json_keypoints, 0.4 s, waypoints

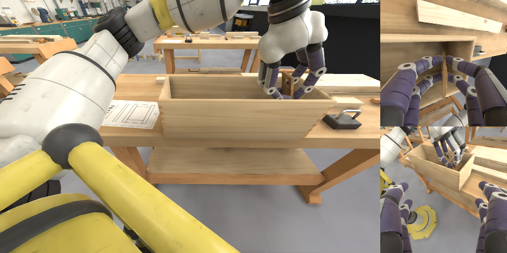R 540 -278 256, 21 81 -55, 93 -34 -15, 202, tips 29 -117 235, 29 116 235, -29 116 235, -29 -116 235. L 701 -25 157, 24 -39 -89, 48 -75 45, 2, tips 29 15 231, 29 -13 231, -29 -15 231, -29 13 231. Camera 156 45 383, 61 39 -69, 54 -84 0
{"right": {"points": [515.5, -375.2, 321.7, 437.6, -240.2, 272.8, 643.1, -316.0, 238.6], "thumb": [29.5, -116.6, 234.6], "index": [29.5, 116.4, 234.7], "middle": [-29.5, 116.4, 234.7], "ring": [-29.5, -116.4, 234.7]}, "left": {"points": [672.2, 21.3, 263.9, 706.3, -33.4, 162.1, 695.6, -16.6, 151.9], "thumb": [29.5, 14.8, 230.9], "index": [29.5, -13.2, 230.6], "middle": [-29.5, -14.7, 230.5], "ring": [-29.5, 13.3, 230.6]}}

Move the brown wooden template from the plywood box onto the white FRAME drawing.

{"right": {"points": [515.4, -375.2, 321.5, 437.5, -240.2, 272.6, 643.0, -316.0, 238.3], "index": [29.5, 116.3, 234.7], "middle": [-29.5, 116.3, 234.7]}, "left": {"points": [603.0, 130.1, 340.8, 637.8, 74.6, 239.7, 628.4, 89.5, 230.2], "thumb": [29.5, -4.4, 220.8], "index": [29.5, 16.3, 215.1], "middle": [-29.5, 16.3, 214.5], "ring": [-29.5, -17.6, 214.4]}}
